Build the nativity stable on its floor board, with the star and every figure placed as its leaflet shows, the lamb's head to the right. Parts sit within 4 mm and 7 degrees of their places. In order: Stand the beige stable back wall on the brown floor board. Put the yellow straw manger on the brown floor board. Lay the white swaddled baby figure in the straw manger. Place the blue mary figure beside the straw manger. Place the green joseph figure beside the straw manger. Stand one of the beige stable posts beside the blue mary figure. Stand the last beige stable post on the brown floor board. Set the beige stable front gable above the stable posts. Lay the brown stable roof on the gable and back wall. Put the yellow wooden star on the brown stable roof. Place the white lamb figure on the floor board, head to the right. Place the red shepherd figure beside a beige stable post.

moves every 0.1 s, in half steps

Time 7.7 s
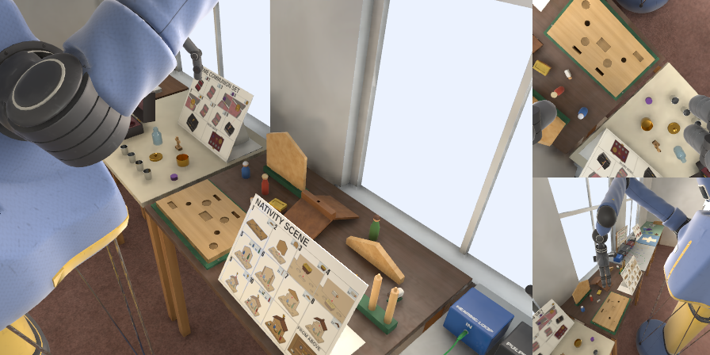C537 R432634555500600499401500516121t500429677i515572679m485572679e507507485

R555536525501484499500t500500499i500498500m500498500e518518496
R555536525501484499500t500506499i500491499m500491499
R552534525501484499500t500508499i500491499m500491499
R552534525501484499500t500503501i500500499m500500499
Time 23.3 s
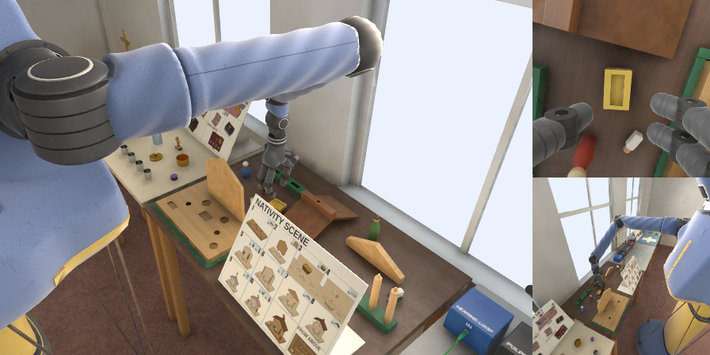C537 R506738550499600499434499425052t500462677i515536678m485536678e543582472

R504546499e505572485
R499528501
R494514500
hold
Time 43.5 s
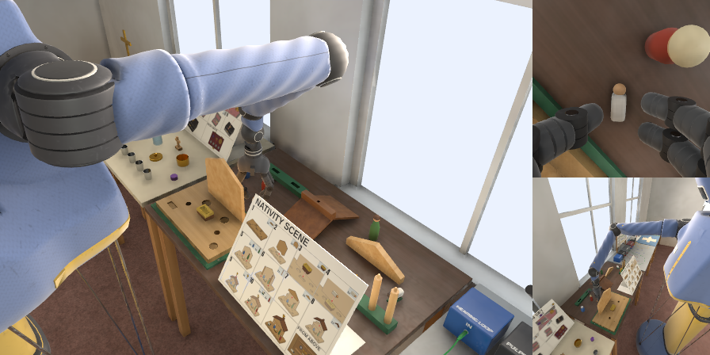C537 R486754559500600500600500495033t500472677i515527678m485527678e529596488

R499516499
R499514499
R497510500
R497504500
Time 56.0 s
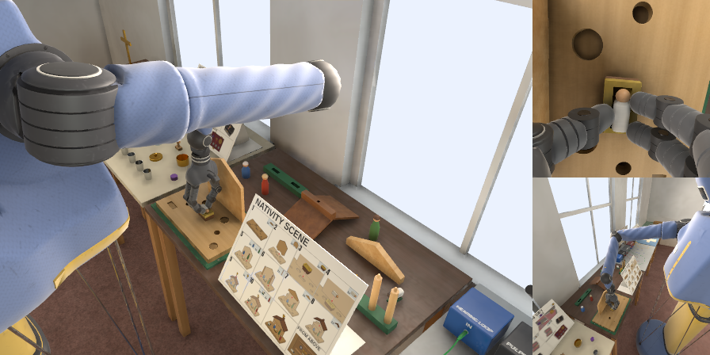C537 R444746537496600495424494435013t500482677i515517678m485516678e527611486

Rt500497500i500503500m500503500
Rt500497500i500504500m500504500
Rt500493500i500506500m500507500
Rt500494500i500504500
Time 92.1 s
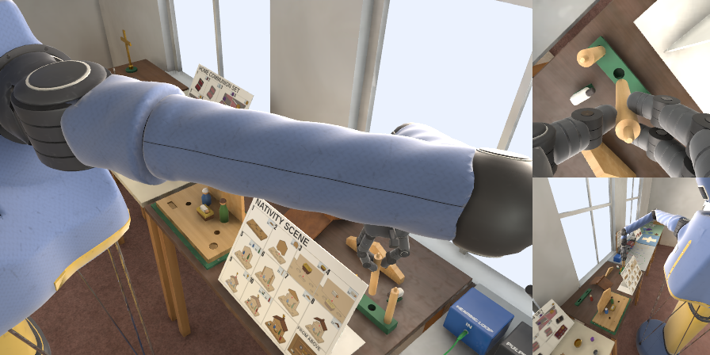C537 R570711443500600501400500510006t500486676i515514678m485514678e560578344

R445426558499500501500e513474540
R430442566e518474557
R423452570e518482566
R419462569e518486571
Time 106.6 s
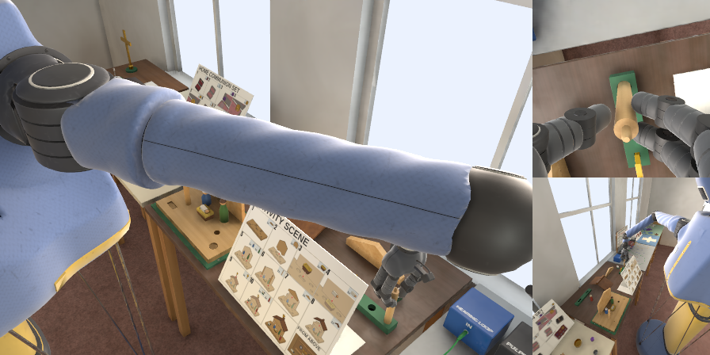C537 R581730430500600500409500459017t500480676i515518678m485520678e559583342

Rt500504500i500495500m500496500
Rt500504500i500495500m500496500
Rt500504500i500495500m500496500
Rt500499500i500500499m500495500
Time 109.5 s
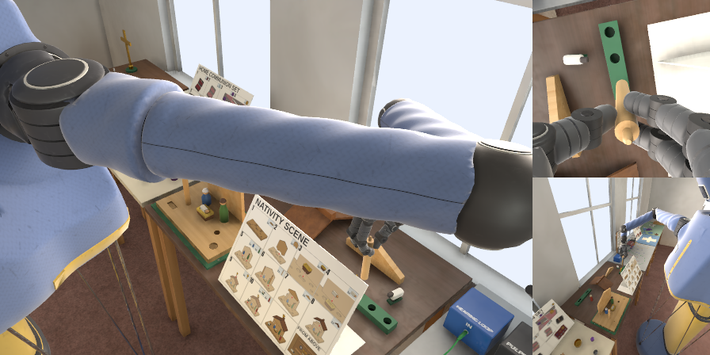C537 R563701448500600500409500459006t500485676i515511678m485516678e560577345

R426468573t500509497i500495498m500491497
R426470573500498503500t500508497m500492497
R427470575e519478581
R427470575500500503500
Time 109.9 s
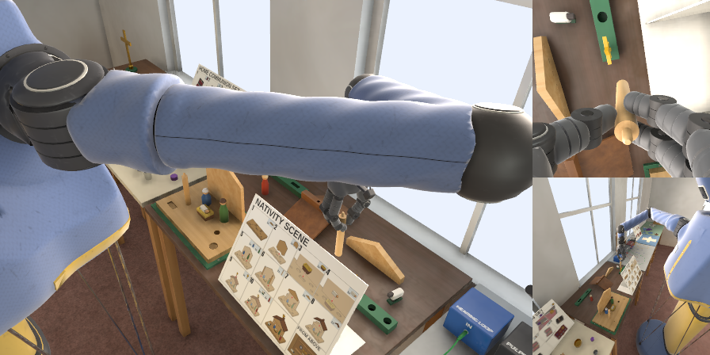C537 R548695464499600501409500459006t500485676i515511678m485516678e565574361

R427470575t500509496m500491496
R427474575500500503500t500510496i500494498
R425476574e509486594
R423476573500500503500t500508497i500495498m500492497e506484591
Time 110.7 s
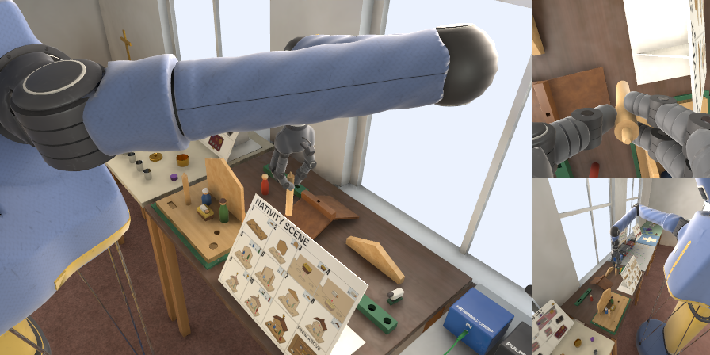C537 R514687496497600500409498459006t500485676i515511678m485516678e567564405

R411494560e486494596
R408504551t500508497e485508592
R407514544e484516587
R404526533e481526584
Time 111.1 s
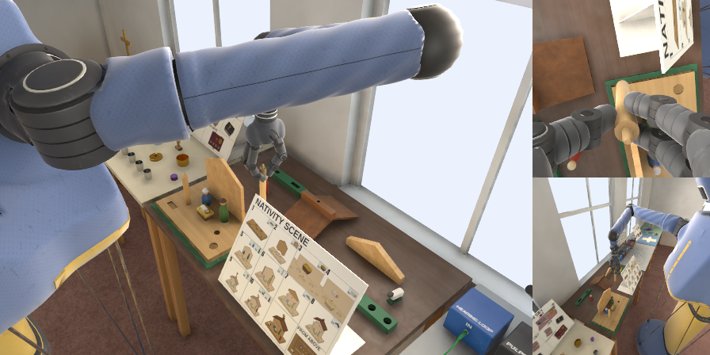C537 R495689507497600500409497459006t500485676i515512678m485516678e563564428

R403536523t500509496e478534581
R405542519e477538577
R406548517t500508497e473542579
R409552517
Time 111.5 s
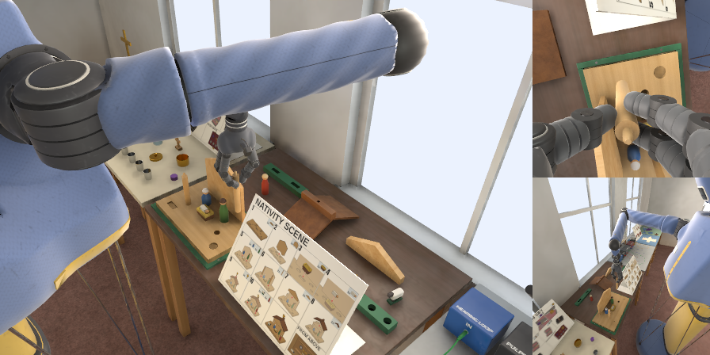C537 R474699511497600500409497459006t500485676i515512678m485516678e557571448

R413558519t500509496i500494498m500490496
R426564518t500511496i500493498m500489496
R440566515t500512495i500492497m500488496
R459562509e478552532
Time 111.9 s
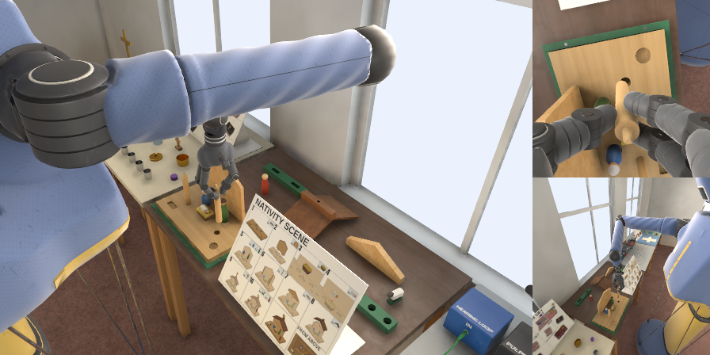C537 R460714515497600500409497459006t500485676i515511678m485516678e549584463

R476554504e485542517
R489540503m500488495e496528504
R493526501e499522499
R496510498500500500500t500510496i500494498m500490496e502512496
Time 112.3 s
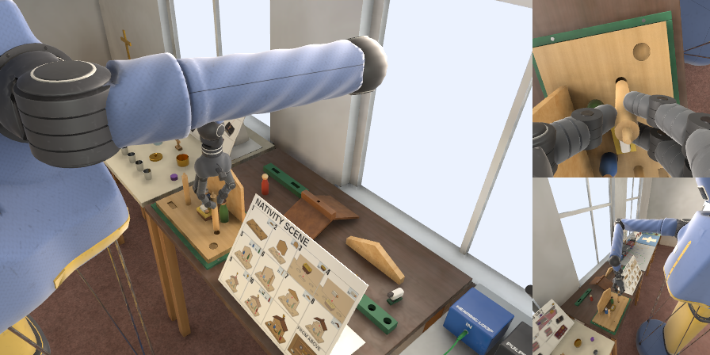C537 R457722515497600500409497459006t500485676i515511678m485515678e546591467

Rt500508497i500496499m500492497
R497498500
Ri500495498
hold
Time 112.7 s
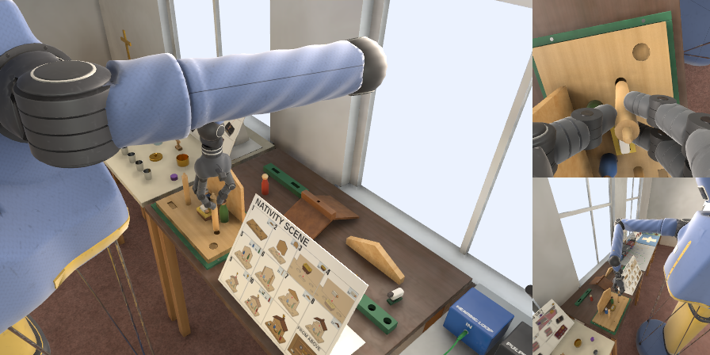C537 R457722515497600500409497459006t500485676i515512678m485516678e546591467

hold
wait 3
R499498499
hold
hold
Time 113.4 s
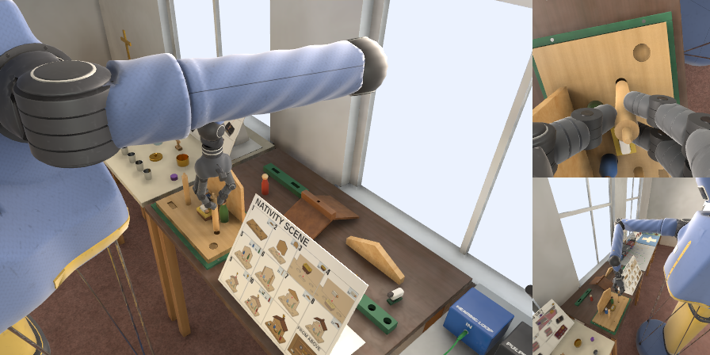C537 R458722515497600500409497459006t500485676i515511678m485516678e546591467

hold
R496504501
R494512503499500499500
R494514503
R496512501500500497500
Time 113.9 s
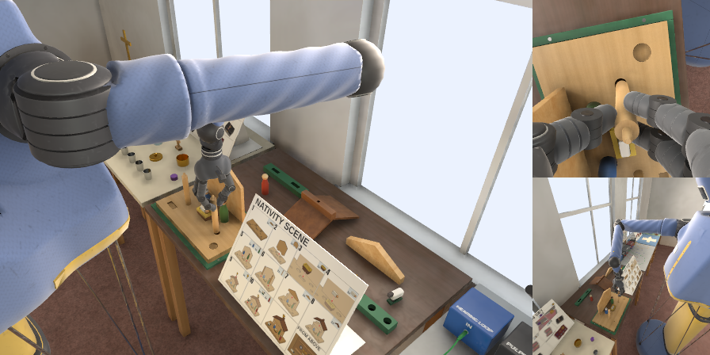C537 R457725515497600499409497459006t500485676i515511678m485516678e545593468

R497510500
R497510500
Rt500510496m500490496
R497508497t500511495i500494498m500489496
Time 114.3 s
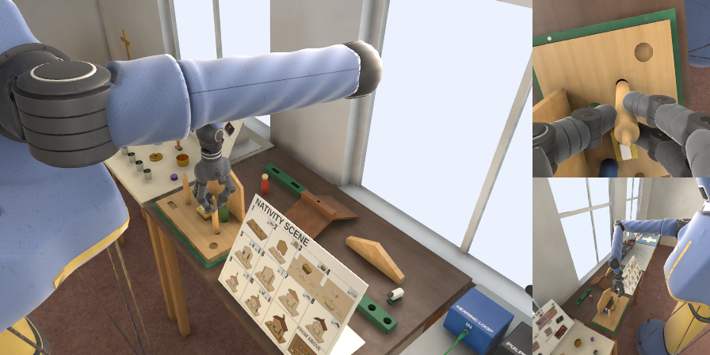C537 R457726516498600500409498459005t500485676i515511677m485515677e545594469

Rt500512495i500494498
Rm500489496
R497504500
R497498500
R496492498
R496490498
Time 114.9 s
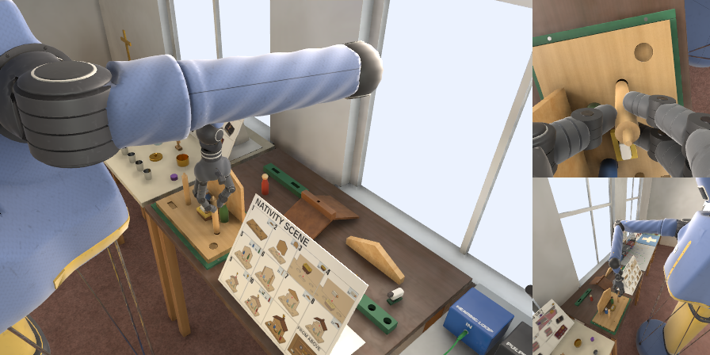C537 R457726515498600500409498459005t500485676i515511678m485515677e545594469

Rt500508497i500497499m500492497
hold
R499498499
hold
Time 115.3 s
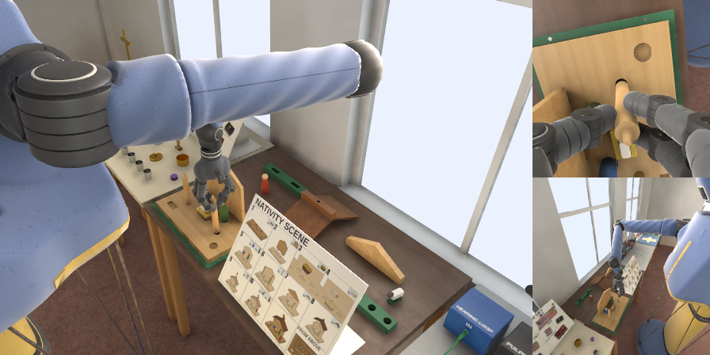C537 R457725515498600500409498459006t500485676i515511678m485515678e545593468

R497498500
R497500500
R497504500497500500500
R497508500
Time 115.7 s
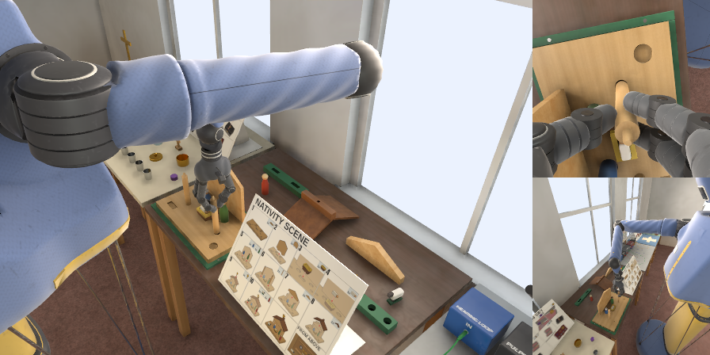C537 R457726515498600498409497459006t500485676i515511678m485515678e545594469

R497510500
R497508500
hold
hold
hold
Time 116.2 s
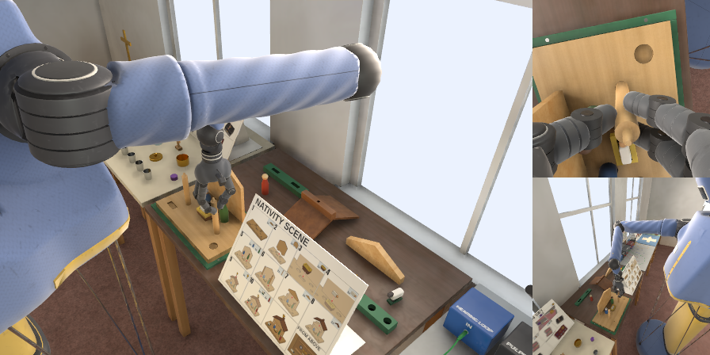C537 R457728515498600498409497459006t500485676i515511678m485515678e544595469

R497506500
R497514500
R499514499
R499510499
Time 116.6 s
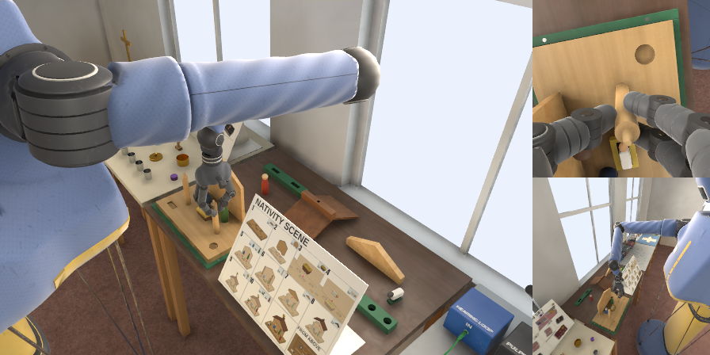C537 R457730515498600498409497459006t500485676i515511678m485515678e544597469

R497504500
Rt500509496i500496499m500491497
Rt500511495i500495498m500490496
Rt500512495i500494498m500489496
hold
Rt500511495
R497498500t500508497i500496499m500492498
Rt500503499i500499499m500497499
Rt500499500i500501500m500501500
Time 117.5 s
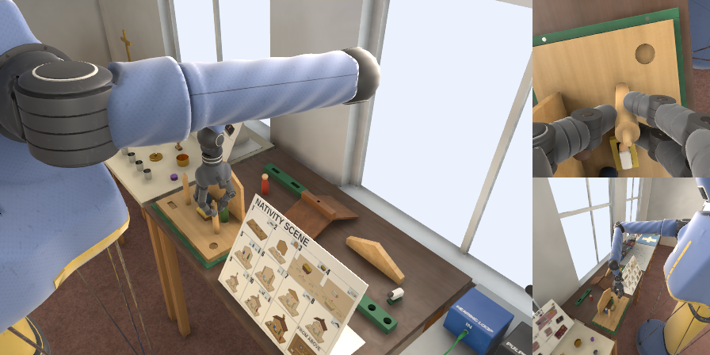C537 R457730515498600498409497459006t500485676i515511678m485516678e544597469

Rt500498500i500502500m500502500
Rt500497500i500503500m500503500
Rt500496500i500505500m500504500
Rt500490500i500514500m500510500
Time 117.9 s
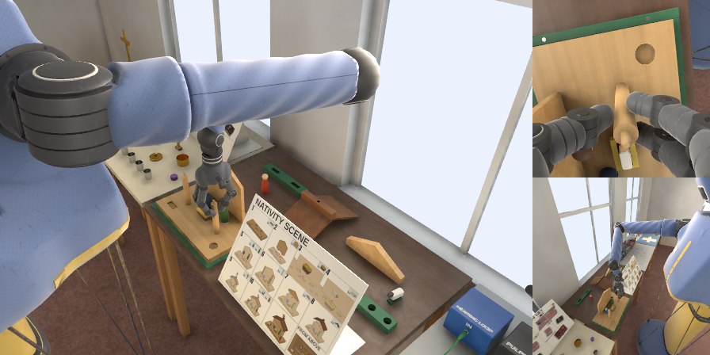C537 R457731515498600498409497459014t500481676i515515677m485520678e544597469

Ri500514500
Rt500494500i500509500m500504500
hold
hold
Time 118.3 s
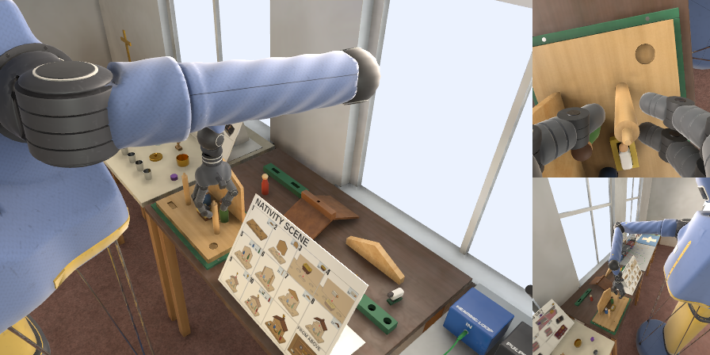C537 R457731515498600498409497459030t500473676i515526678m485526678e544597469

hold
hold
hold
R499480499
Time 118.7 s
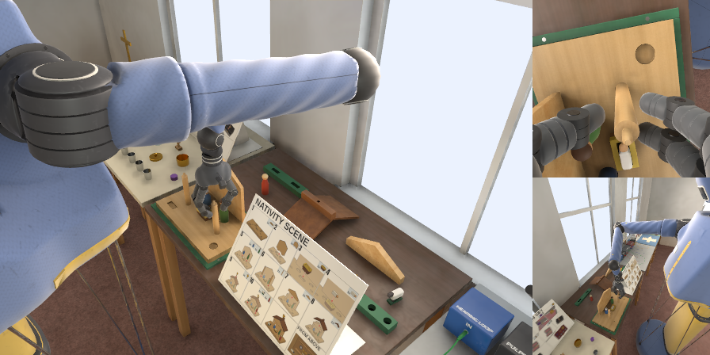C537 R457730515498600498409497459030t500473676i515526678m485525678e544597469

R499456499e507468496
R500428503e509444497
R501412504
R507412504
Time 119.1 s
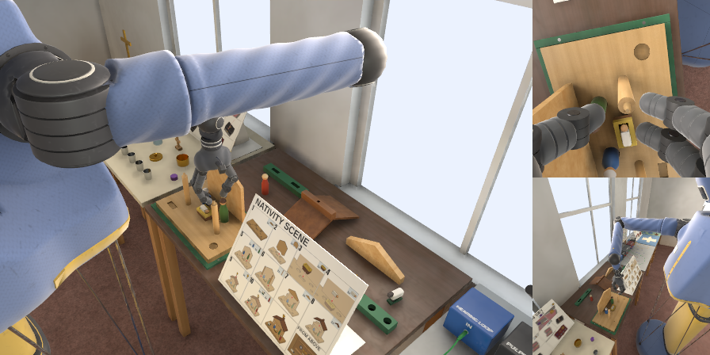C537 R458715516498600499409498459030t500473676i515526678m485525678e546587468

R513422505
R530440502
R551456498
R577466493e539468430
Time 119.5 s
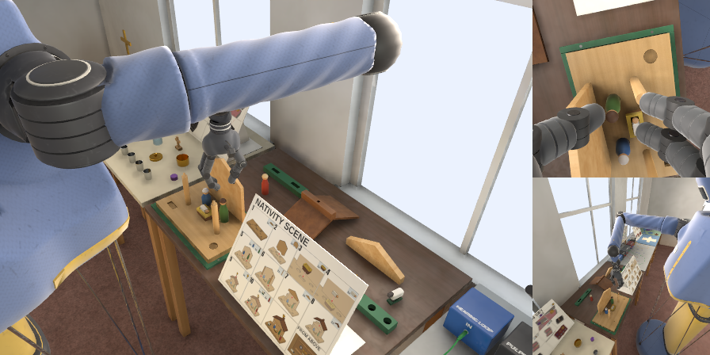C537 R467703516498600499409497459030t500473676i515526678m485525678e550577462

R594472491e540466420
R602480488
R605486489
R605490486
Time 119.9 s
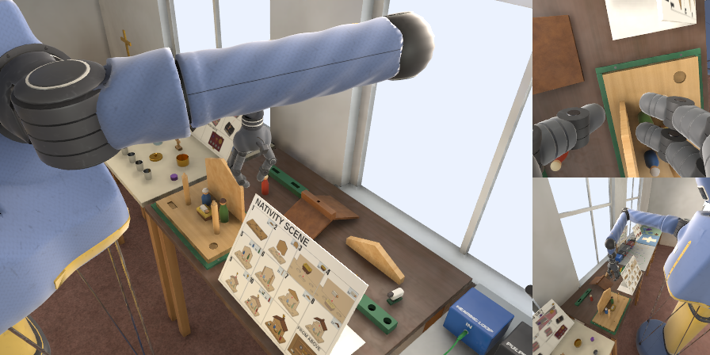C537 R491699514497600498409497459030t500473676i515526678m485525678e558572444

R605494486t500499500m500501500e529492417
R607498484501498499500e523488423
R607504482501494499500t500498500i500501500
R605508480500492497500t500499500m500501500
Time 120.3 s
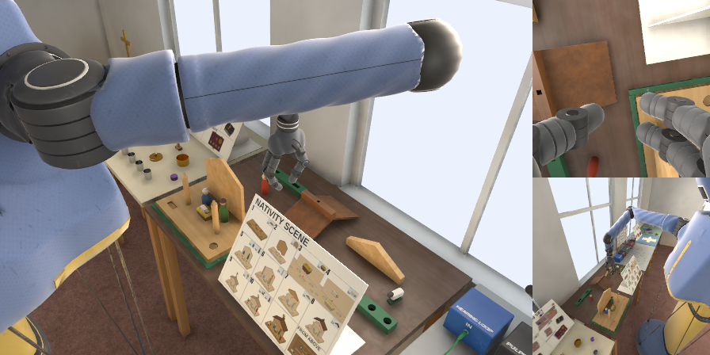C537 R515700511497600499410497456032t500472676i515526678m485526678e564569427

R601516476500490497500t500499500m500501500
R600520474501490499500t500499500m500501500
R600526471501490499500t500498500i500502500m500502500e510510444
R597532469502490496500e507506455
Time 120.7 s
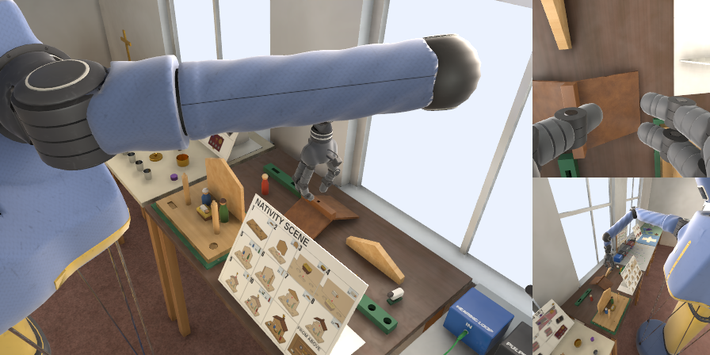C537 R538706505498600499414497449034t500471676i515527678m485527678e567571414

R594536468502490496500m500502500
R590540467501490499500t500499500
R589548463501490499500t500499500i500501500m500502500
R589550463502492496500t500499500m500501500
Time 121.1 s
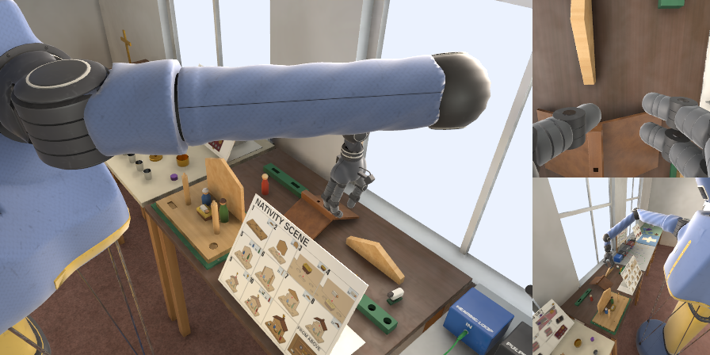C537 R558716497498600499418498443037t500469677i515529678m485529678e568575405

R586548463502492496500t500498500i500502500m500501500e502520476
R582548464503490497500m500501500e503518480
R579546467503492497500t500499500
R564544472
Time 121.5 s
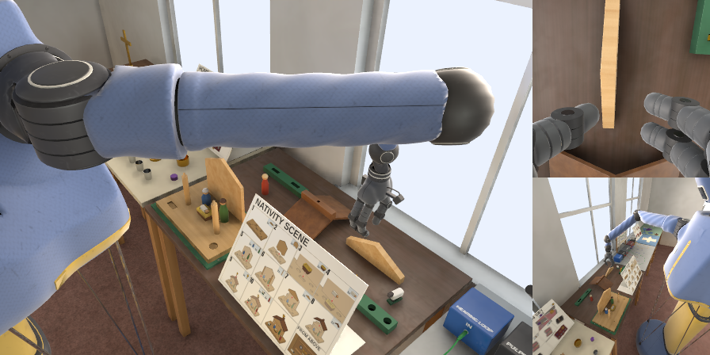C537 R575726491499600499421499438040t500468677i515530678m485530678e568579400

R546540479500498497500
R524534488
R510522496
R500510500
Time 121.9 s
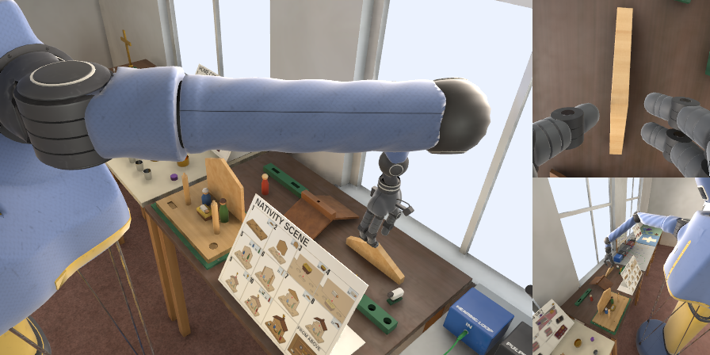C537 R582735488499600499422499438040t500468677i515530678m485530678e568583400

R497500500
hold
hold
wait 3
R496496501
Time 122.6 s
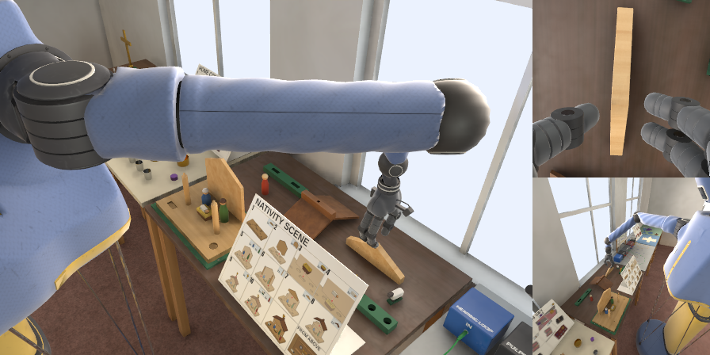C537 R582735488500600499422500438040t500468677i515530678m485530678e568584400

hold
hold
hold
R499510499
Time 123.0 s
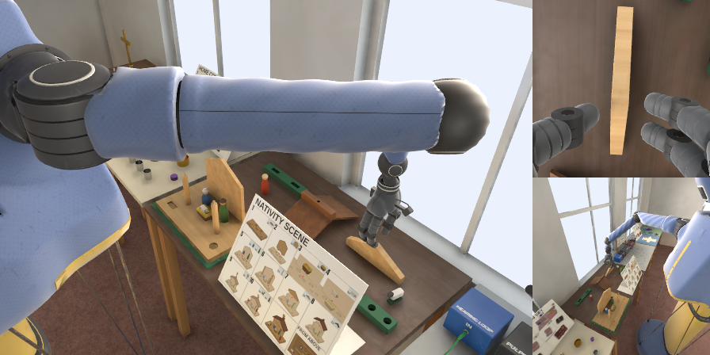C537 R582735488500600500422500438040t500468677i515531678m485530678e568584401

R501524499
R501538499
R500544497501498499500
R499540496e497524514
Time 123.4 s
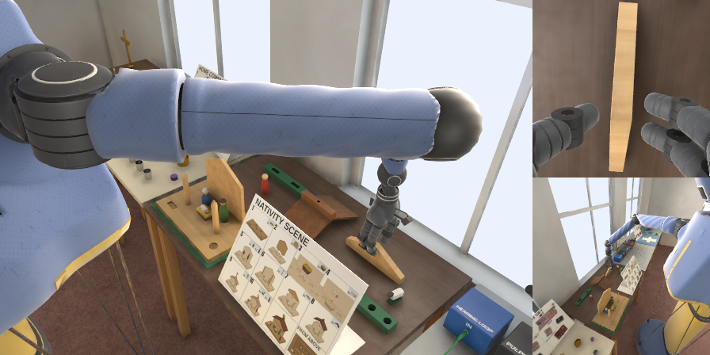C537 R583744488500600500422500437040t500468677i515531678m485531678e568588403

R499528499
R497520500
R496516498
R497506500
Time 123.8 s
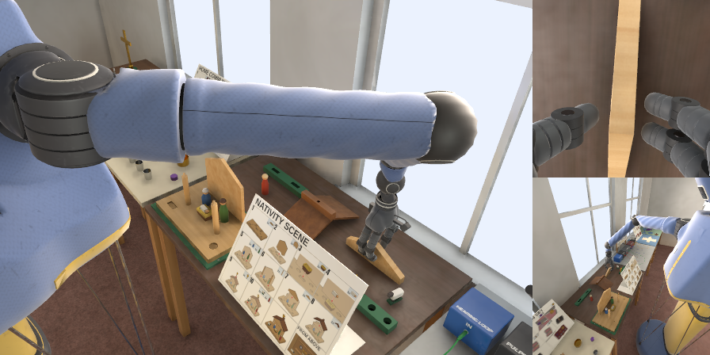C537 R583749488500600500422500437040t500468677i515531678m485531678e567591405

R497500500
hold
Rt500504500i500497500m500496500
Rt500505500i500496500m500495500
Rt500505500i500496500m500495500
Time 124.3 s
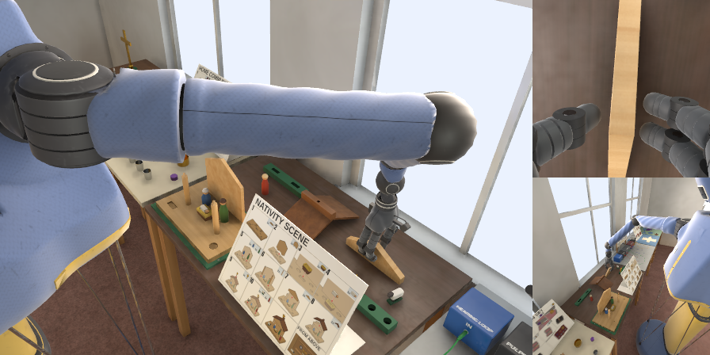C537 R583749488500600500422500437035t500471677i515529678m485528678e567591405

Rt500505500i500496500m500495500
Rt500505500i500496500m500495500
Rt500505500i500496500m500495500
Rt500505500i500496500m500495500
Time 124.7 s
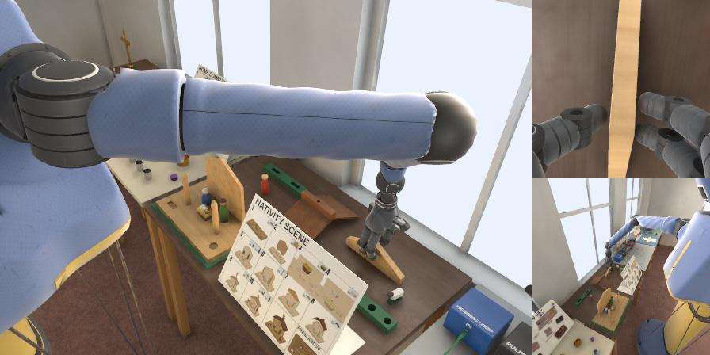C537 R583749488500600500422500437024t500477676i515524678m485522678e567591405

Rt500505500i500496500m500495500
Rt500505500i500496500m500495500
Rt500499500i500496500m500499500
Rt500499500i500496501
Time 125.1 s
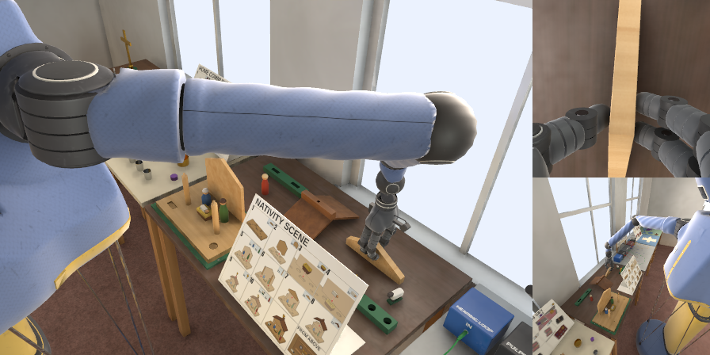C537 R583749488500600500422500437018t500480677i515520678m485520679e567591405

Rt500505498i500498499m500495498
Rt500515495i500493497m500490496
Rt500522491i500488494m500484494
R497494500t500522490i500485494m500483493
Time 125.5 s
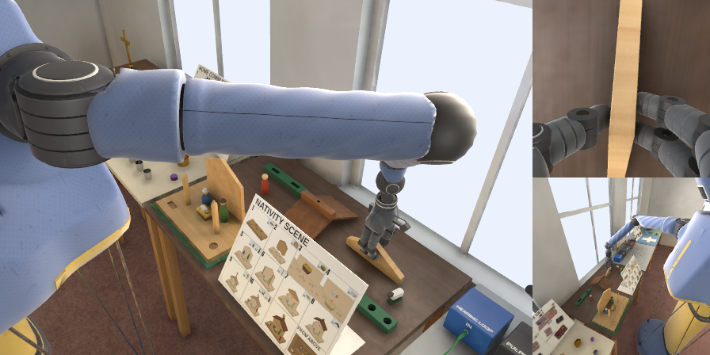C537 R583750488500600500422500437015t500482676i515519678m485519678e567591405

R496484498
R496472498t500520491m500482493
R497470500
R499474501
